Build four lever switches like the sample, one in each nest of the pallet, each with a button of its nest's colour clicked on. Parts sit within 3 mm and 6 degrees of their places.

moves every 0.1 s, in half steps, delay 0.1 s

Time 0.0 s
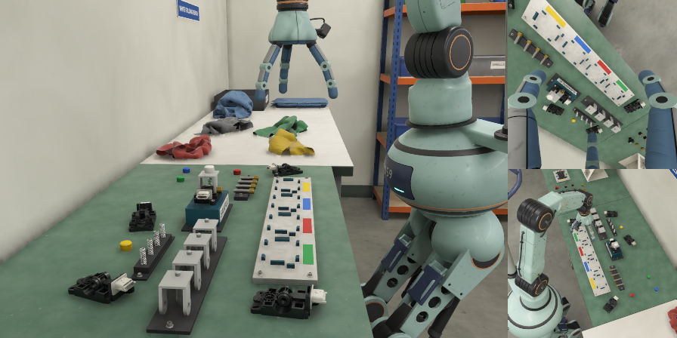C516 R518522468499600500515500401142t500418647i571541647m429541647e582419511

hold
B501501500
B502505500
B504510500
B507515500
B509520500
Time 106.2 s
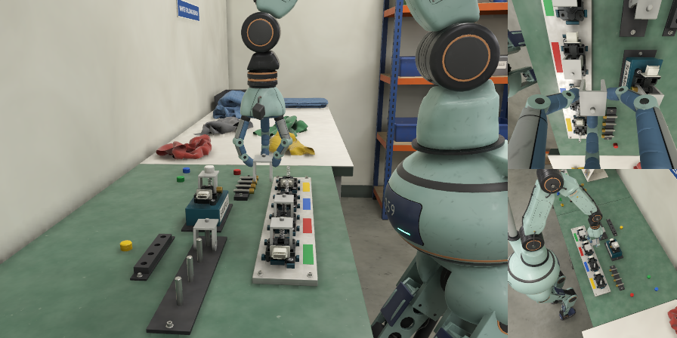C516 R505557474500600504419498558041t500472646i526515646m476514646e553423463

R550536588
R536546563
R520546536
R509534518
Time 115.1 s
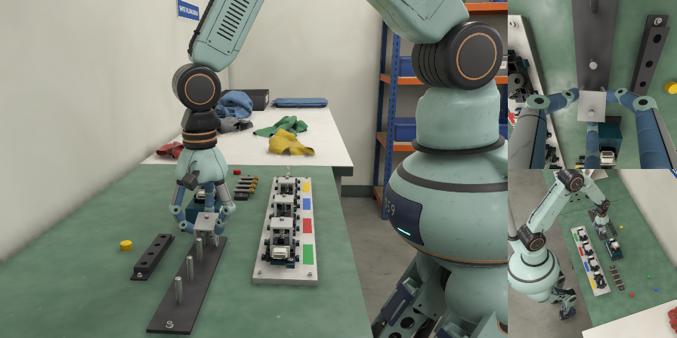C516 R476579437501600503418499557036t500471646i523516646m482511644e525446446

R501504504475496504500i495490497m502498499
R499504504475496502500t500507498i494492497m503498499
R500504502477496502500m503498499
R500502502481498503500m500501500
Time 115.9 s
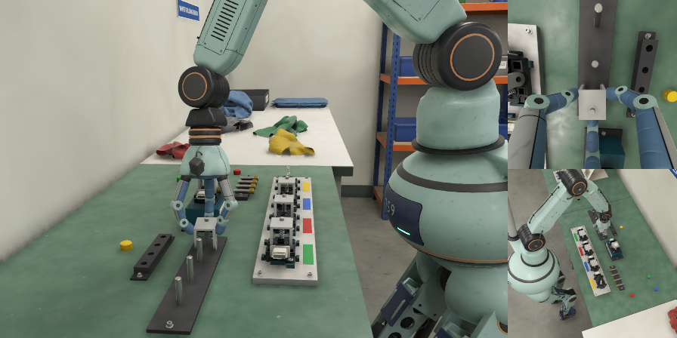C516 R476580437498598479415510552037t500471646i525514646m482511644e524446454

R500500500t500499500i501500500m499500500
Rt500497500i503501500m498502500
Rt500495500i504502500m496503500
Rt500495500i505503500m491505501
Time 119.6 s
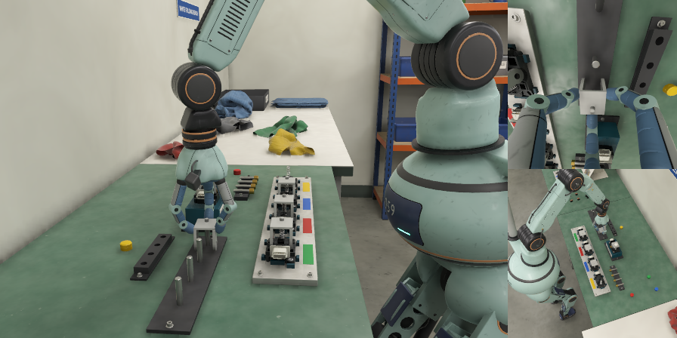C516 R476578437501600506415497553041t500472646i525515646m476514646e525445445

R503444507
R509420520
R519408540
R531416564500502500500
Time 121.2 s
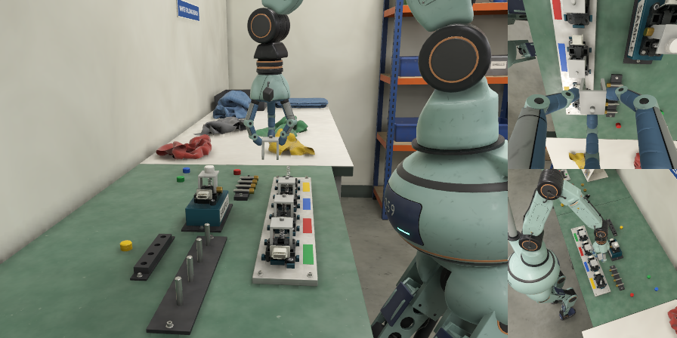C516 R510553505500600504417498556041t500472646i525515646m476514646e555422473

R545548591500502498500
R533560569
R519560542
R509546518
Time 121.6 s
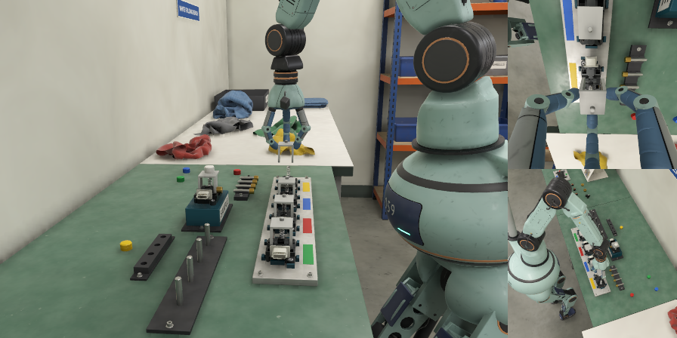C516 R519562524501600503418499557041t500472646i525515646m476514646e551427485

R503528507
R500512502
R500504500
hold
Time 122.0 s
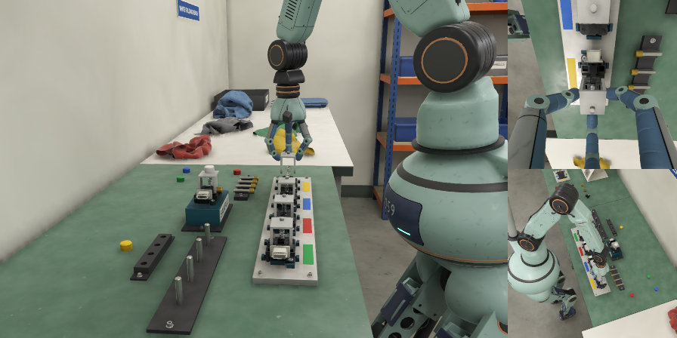C516 R521569527501600504418499557041t500472646i525515646m476514646e548431490

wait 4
Ri488490495m511495496
hold
hold
R500502500
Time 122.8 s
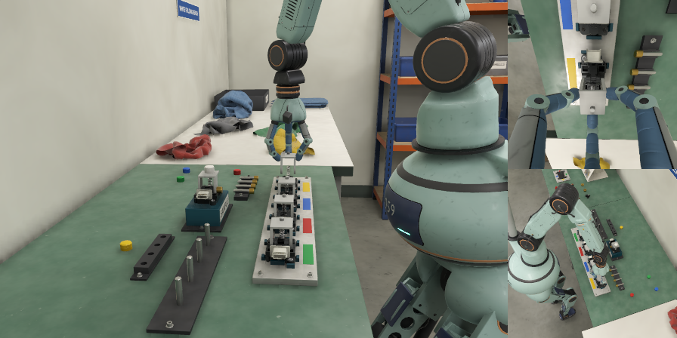C516 R521569527501600504418498557041t500471646i526514646m476514645e548431490

R500506502502502500500
R500508502
R500510500
R500512500
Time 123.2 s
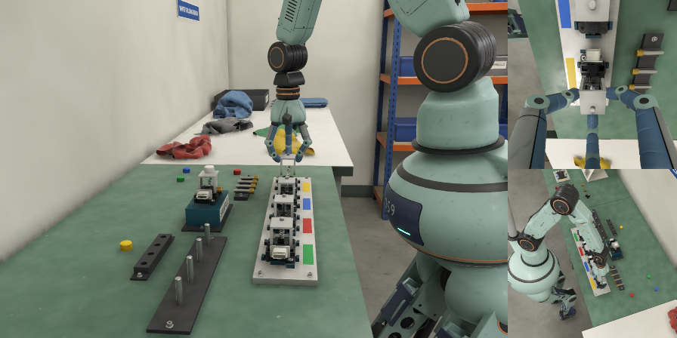C516 R520570527501600505419498558041t500471646i526514646m476514645e547432491

R500512500m509493496
R500510500
R500510500
R500512500
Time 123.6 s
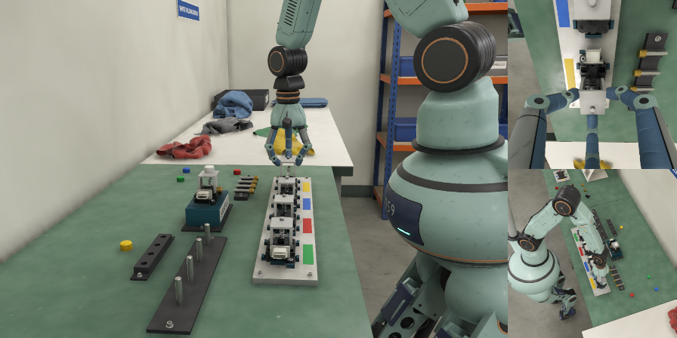C516 R520572527501600505419498558041t500471646i526514646m476514645e545433492

R500510500
R500508500
R500508500
R500508500
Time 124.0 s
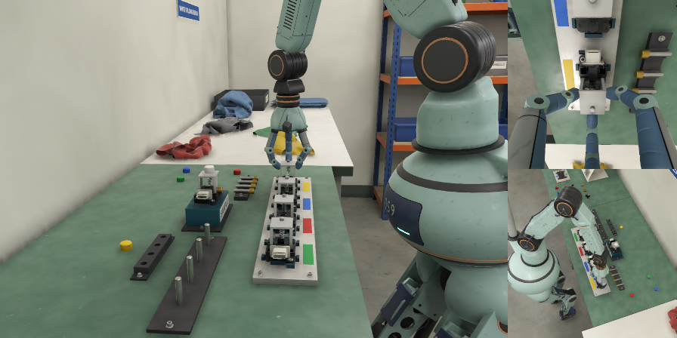C516 R521575527501600505418498558041t500471646i526514646m476513645e544434493

R500506500
R500504500
hold
hold
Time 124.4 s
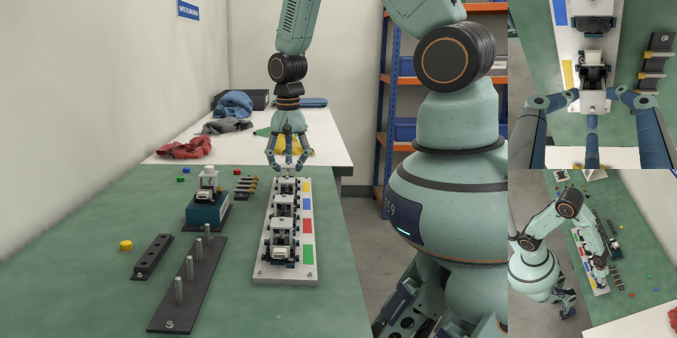C516 R521576527501600505419498558041t500471646i526514646m476513645e543435494

hold
Rt500505499i493495498m505497499
Rt500501500i499500500m501500500
R500502500t500498500i502501500m498501500
Rt500496500i504502500m497502500
Rt500494500i505502500m495503500
Rt500494500i505503500m495503501
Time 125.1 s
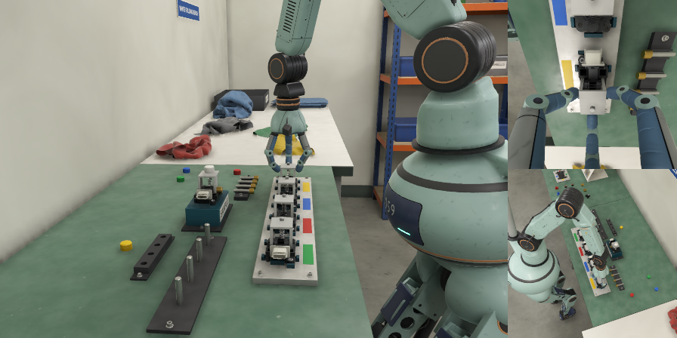C516 R520576527501600505419498558046t500469647i528516646m474515646e543435494

Rt500497500i502502500
hold
hold
hold
R500492500
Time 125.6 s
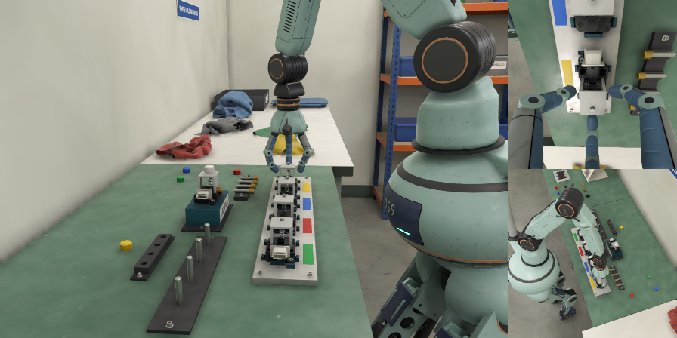C516 R520576527501600505419498558056t500464647i532518647m469517647e543435494

R498484500500502500500t500506500i495497500m505497500
R494468499500514500500t500512500i490494500m511494500
R486454498500530500500t500512500i490494500
R470454495500552500500t500511500i490494500m510495500
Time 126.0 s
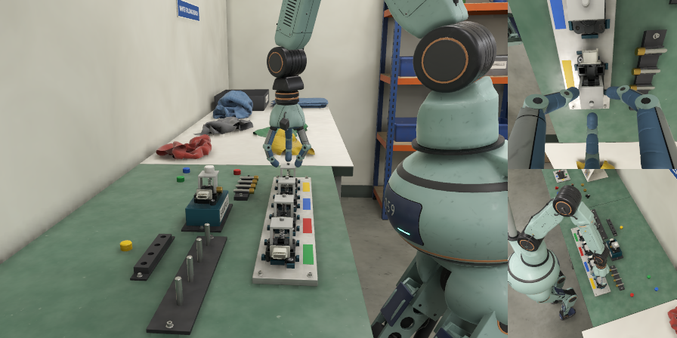C516 R520571527501600505423498564042t500472647i526515647m475514647e545433492

R453468490500572500500t500503499i496498499m504498499
R443484490500584498500t500507498i492495497m508495497
R443500490500588498500t500502499i498499499m502498499
R447518491502592498500t500506499i494497498m506496498
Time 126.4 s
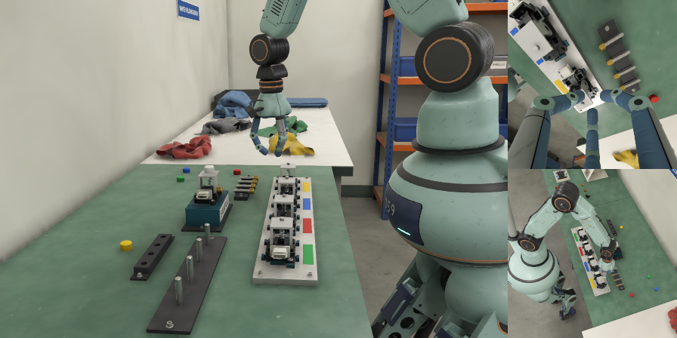C516 R510565525504600504467498594024t500480646i518510645m484510645e545432487

R455532492502592498500t500499501i500500501m498501501
R467544494502586500500t500501500i498499500m503499500
R476552496500580500500t500498501i502501502m497502502
R486548498500562500500
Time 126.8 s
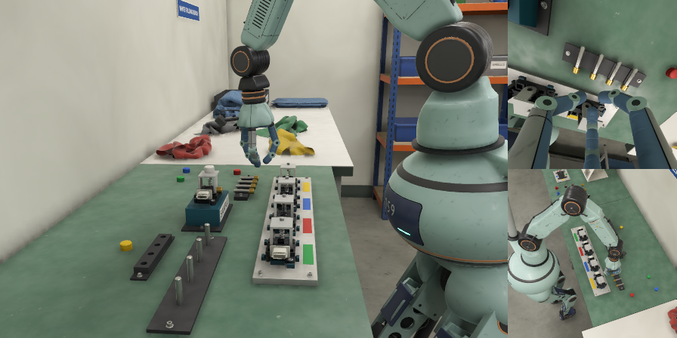C516 R501573523507600501532497595020t500482646i516509645m485509645e537439490

R494542499500544500500
R498526500502524500500
R500514500502512500500t500499500
hold
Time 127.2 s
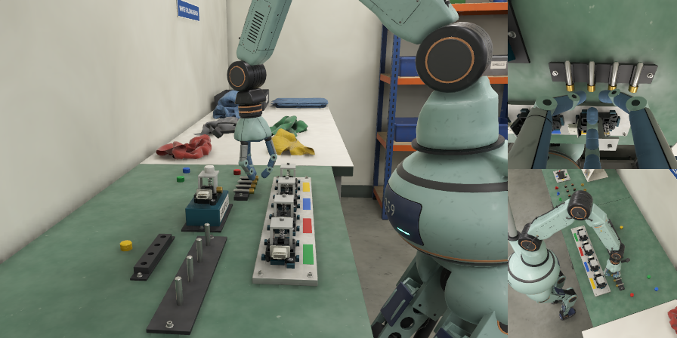C516 R499580523507600500557496582023t500481646i517510647m483510647e532445493

hold
hold
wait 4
R500512498
R501522496
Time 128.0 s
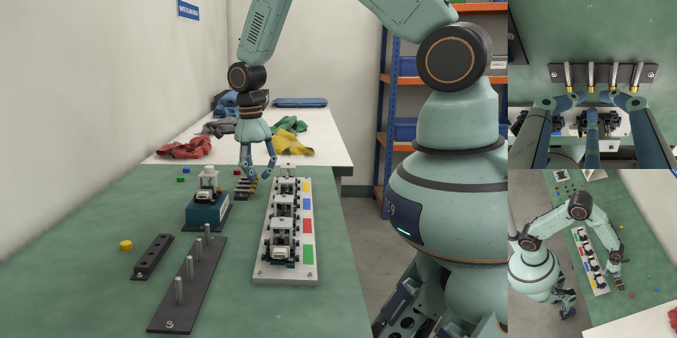C516 R499581523507600500558496581024t500480646i517510647m483510647e531445493

R499526496
R498524498
R500518500
R500512500
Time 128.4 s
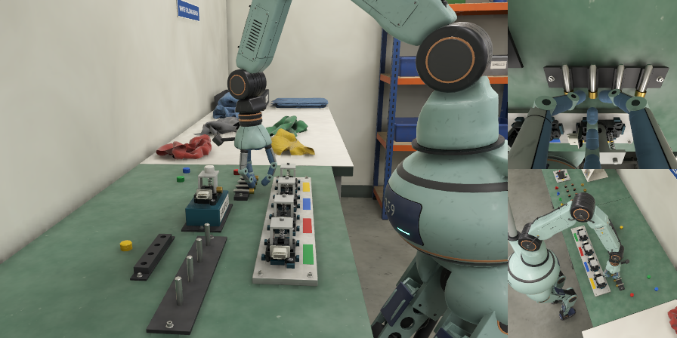C516 R499586522507600500558496581024t500480646i517510647m483510647e529448494

R500506500
hold
hold
Rt500504500i496497500m505497500
hold
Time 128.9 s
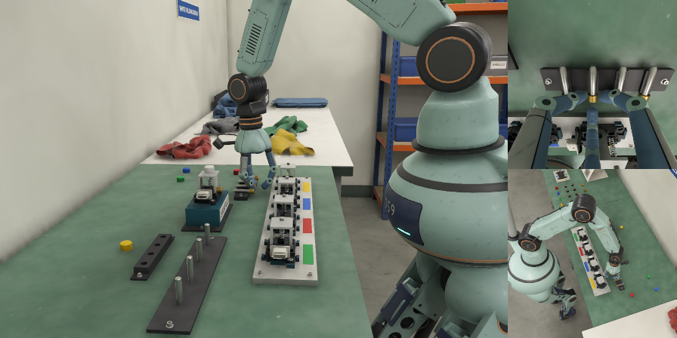C516 R499587522507600500558496581024t500480646i517510647m483510647e528449495

Rt500504500i496497500
Rt500504501i495497500m505497500
Rt500501500i497499499m502499499
Rt500505497i492496495m507496496
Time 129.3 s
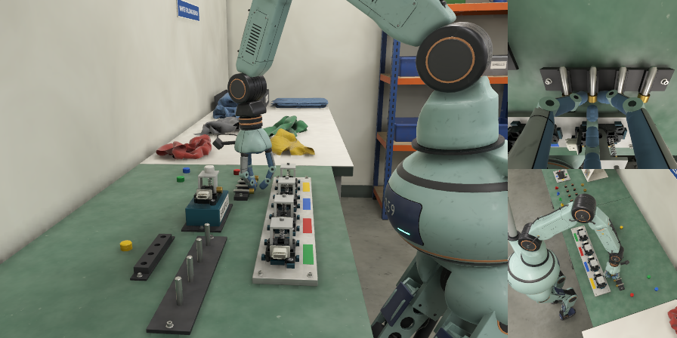C516 R499587522507600500558496581015t500484647i514508647m488507647e528449495

Rt500509495i488492492m511494493
Rt500510495i487491492m511494493
Rt500510495m508495495
Ri489490494m505497497
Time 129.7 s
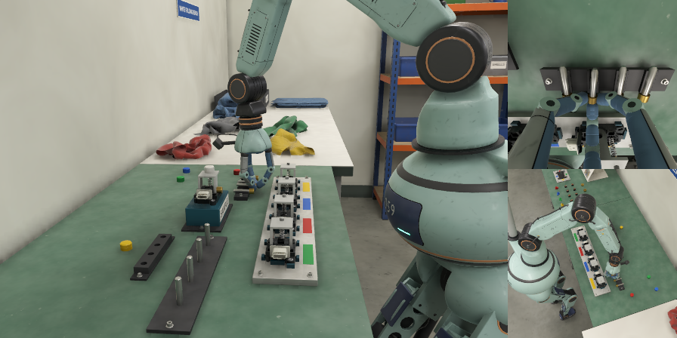C516 R499587522507600500558496581007t500485646i511508646m495503643e528449495

Rt500507497i494492496m501499499
Rt500506497
hold
R500498500i494491496m502499499
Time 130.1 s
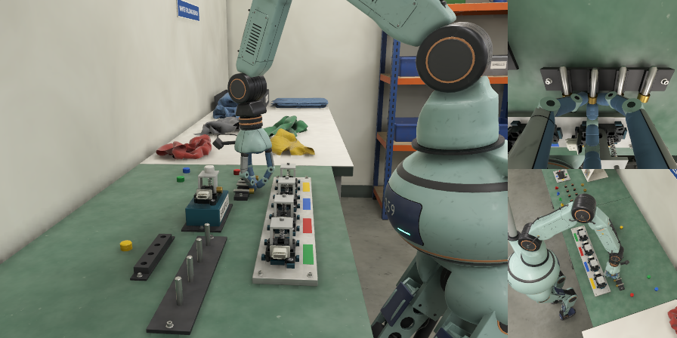C516 R499587522507600500558496581007t500485646i511508646m495503643e528449495

R500492500
R500474500
R502450500
R510426500500500502500
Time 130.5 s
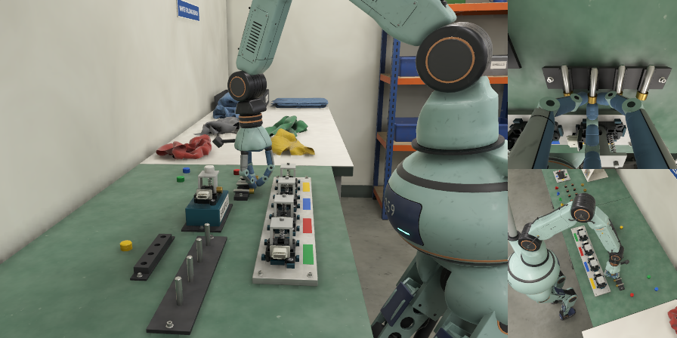C516 R499585522507600500558496581007t500485646i512508646m495503643e529448494

R522408500
R545412500500500502500t500508497i493490495m502499499
R569432498499502504500t500509496i492489494m503498498
R590462495t500510495i491488493m505497497
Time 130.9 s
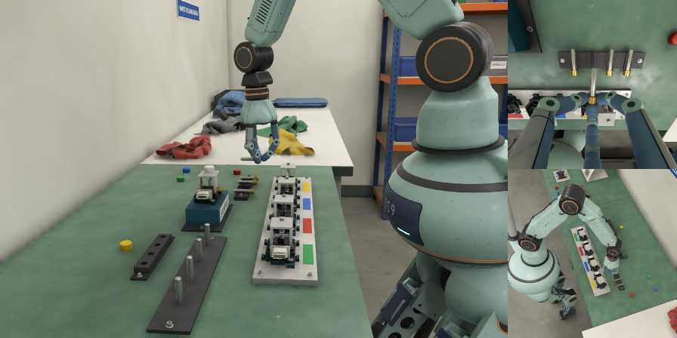C516 R505567522505600500558497581007t500485646i512508646m495503643e541435488

R606482496500502502500i490488493
R606496496502500502500
R600500497502500502500t500510495i490487493
R582512496
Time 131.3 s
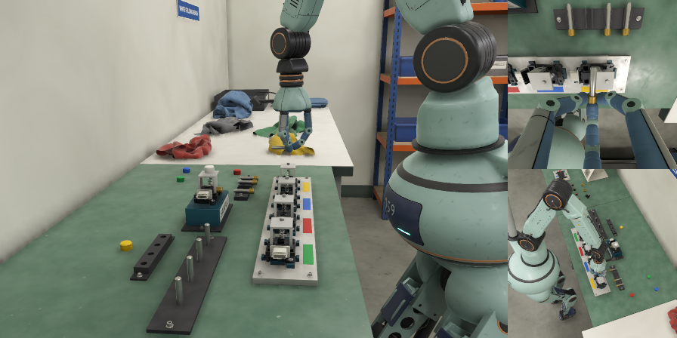C516 R526562521502600500559499581006t500485646i512507646m496502642e554426485

R559530498500502500500
R538552501t500508496i492488493m501499499
R520574499500500502500t500507497i494490495m499501501
R511580498
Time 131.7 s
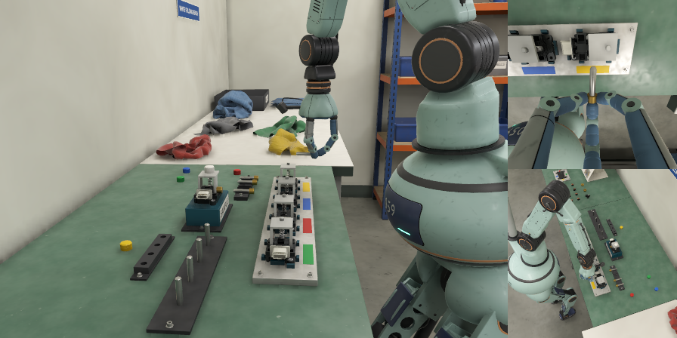C516 R540568521501600500560499580007t500485646i512507646m496502642e556426489

R506566501t500509496i493489495m501500500
R502544500t500510495i491488493m503498498
R502522500t500512495i490488493m507496496
R500510500t500511495m505497497
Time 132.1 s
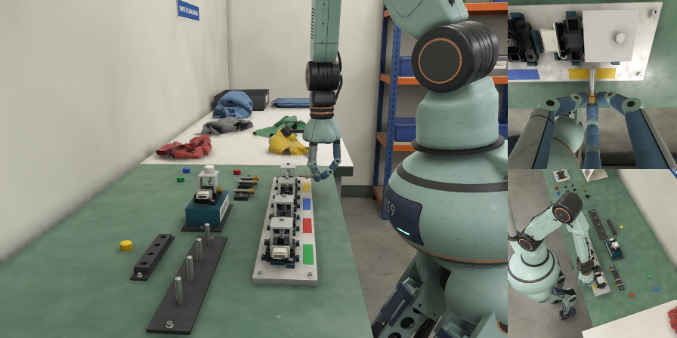C516 R541582521500600500560500580007t500484646i512507646m495503643e547436500

hold
hold
Rt500507497i494490495m499500500
hold
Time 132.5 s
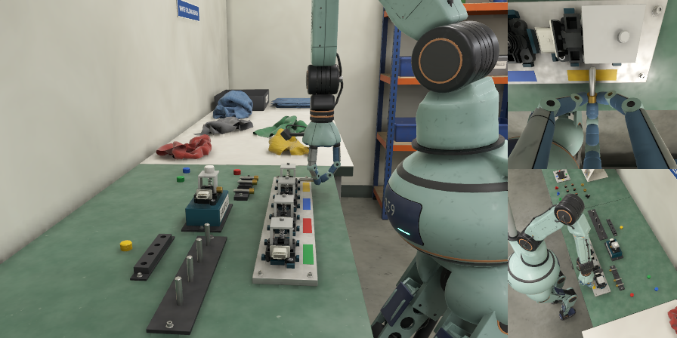C516 R541584521500600500560500580006t500485646i512507646m496502643e547437501

Rt500508496
Ri493491495
hold
Ri493490495m502499499
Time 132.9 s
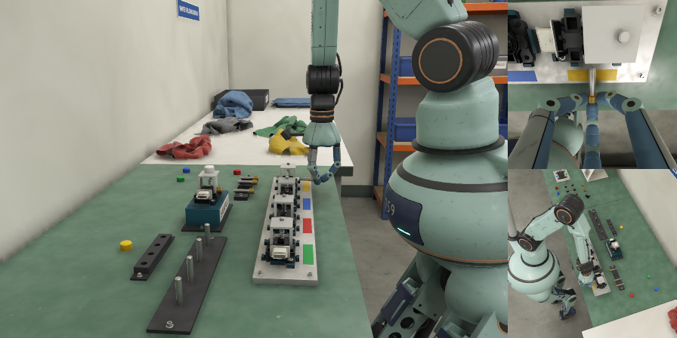C516 R541584521500600500560500580008t500485646i513507646m495503643e547437501

hold
Rt500509496
R498500502i492489494
R493498503500498502500
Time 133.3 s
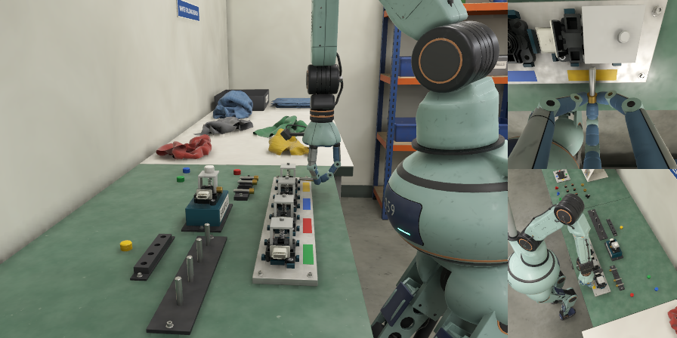C516 R541584521500600500560500580007t500485646i513507646m496503643e547437501

R491498503t500510495m502498498
R489498502500498502500m503498498
R489500502i491489493
R491502503
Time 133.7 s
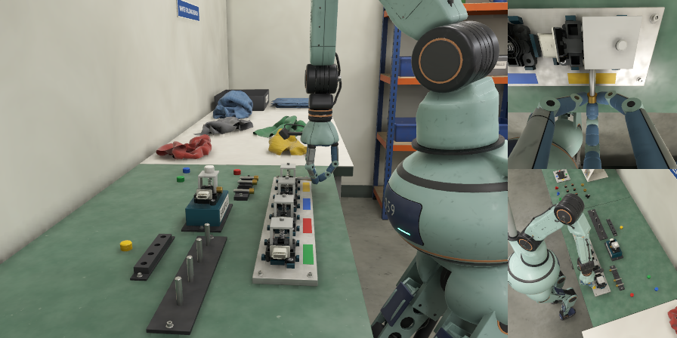C516 R539583521499600499558501581007t500485646i513507646m496502642e547437501

R494504501
hold
R496502501
R492500501
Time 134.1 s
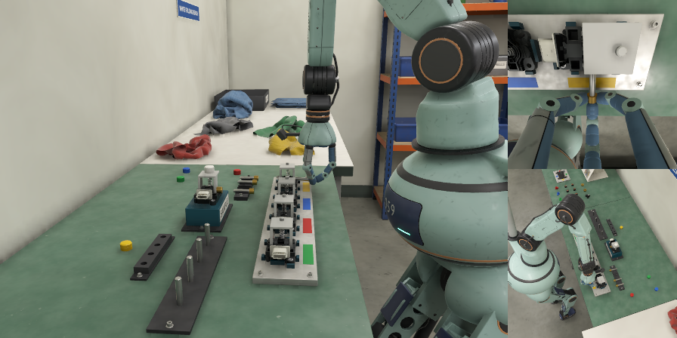C516 R538584522499600499558501581007t500485646i512507646m496502643e546437501

R490500500
R492500501
R494498501
hold
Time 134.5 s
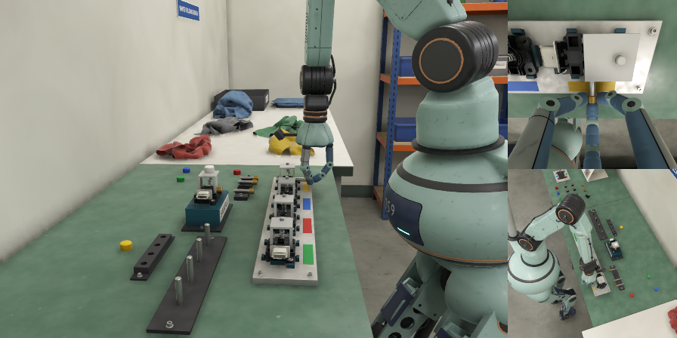C516 R536584522499600500558501581007t500485646i512507646m496502642e545438500

hold
R500500500
hold
R498500500
R494500501
R489498502i492488493m501499499
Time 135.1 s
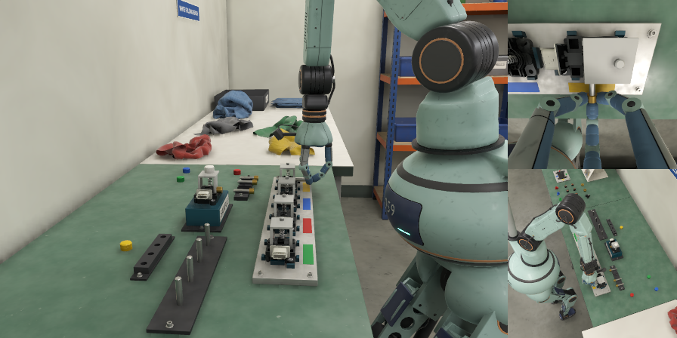C516 R536584522499600499558501581007t500485646i512507646m496502642e545438500

R487498502
R490500500
R492500501
R494500501t500505498i496494497m501499500
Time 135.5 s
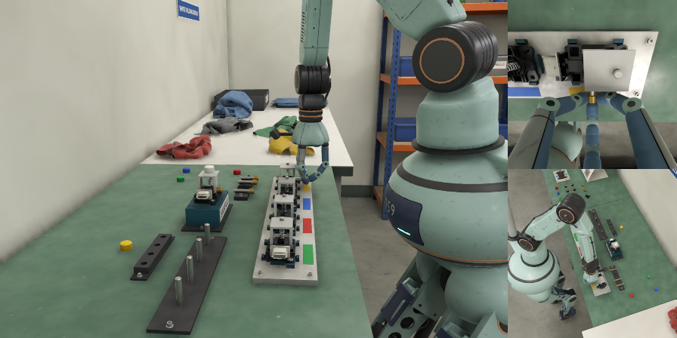C516 R533584522499600499558501581007t500485646i513507646m496502642e544438500

Rt500499500i500500501m501500500
Rt500498500i502501500m498501500
Rt500497500i502501500m497502500
hold
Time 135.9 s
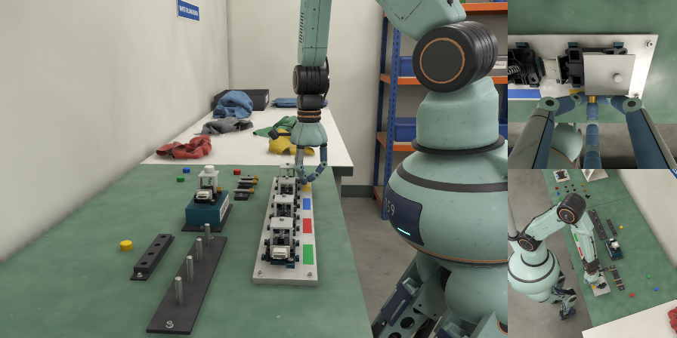C516 R533584522499600499558501581009t500483646i514508647m496503643e544438500

hold
Rt500501500i501500500m495503501
Rt500501500i501501500m493504502
R502500500t500500501m493504503
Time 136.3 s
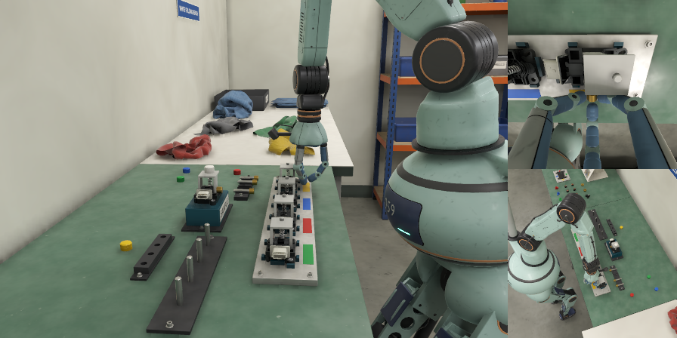C516 R533584522499600499558501581014t500481646i515509646m492504643e544438500

R508500499t500499500i501501500m494503503
R516498499t500499500m496502502
R522498500
R521498506
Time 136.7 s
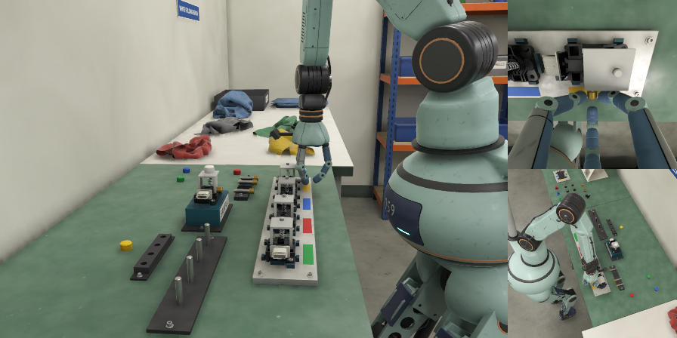C516 R534584522499600499558501581020t500481646i516509647m485509646e545437500

R514500515
R505500517
R495500515
R486500510
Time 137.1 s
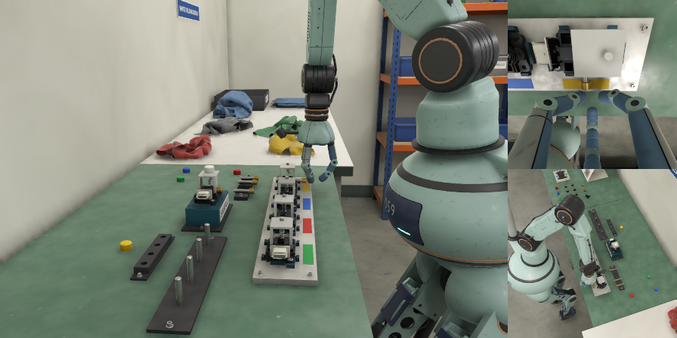C516 R538583524499600499558501581021t500481646i516509647m484509646e547437502

R477500506
R475500504
R481500503
R490500500
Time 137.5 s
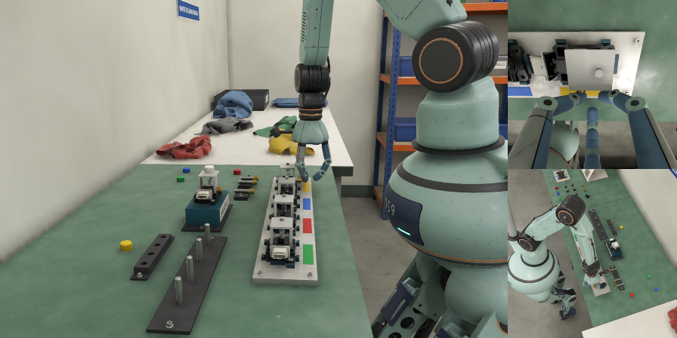C516 R534583526499600499558501581021t500481646i516509647m484509646e545438501

hold
hold
hold
Rt500499501
Rt500498501
